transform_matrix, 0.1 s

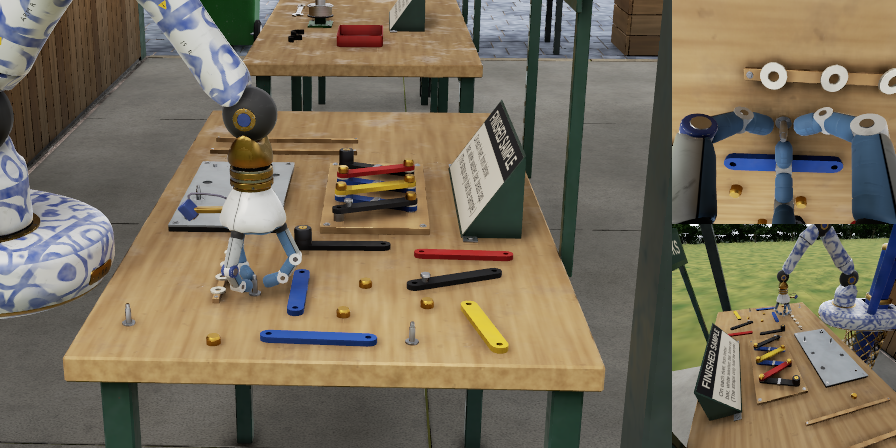R 475 37 873, 0 0 -100, 21 98 0, 23, tips 0 -20 132, 17 10 132, -17 9 133. Base. Camera 1043 -1329 1491, -29 90 -34, 95 31 0
matrix: -0.978 0.207 0.004 0.475 0.207 0.978 -0.003 0.037 -0.004 -0.002 -1.000 0.873; gripper: 0.023; thumb: 0.000 -0.020 0.132; index: 0.017 0.010 0.132; middle: -0.017 0.009 0.133
base: 0.000 0.000 0.000

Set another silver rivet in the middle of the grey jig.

matrix: -0.978 0.206 0.002 0.475 0.206 0.978 -0.002 0.037 -0.003 -0.002 -1.000 0.873; gripper: 0.020; thumb: 0.000 -0.017 0.132; index: 0.015 0.009 0.132; middle: -0.014 0.008 0.133
